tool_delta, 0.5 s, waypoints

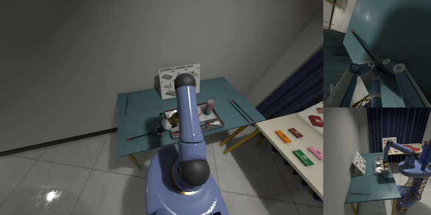R -40 793 391, -72 67 -18, 65 74 16, 0, tips 0 -5 146, 7 5 147, -9 3 146. Base. Camera 1601, 0 78 63, 100 0 0

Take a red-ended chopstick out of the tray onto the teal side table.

R501502502500500500500t500501500i496498497m506500498
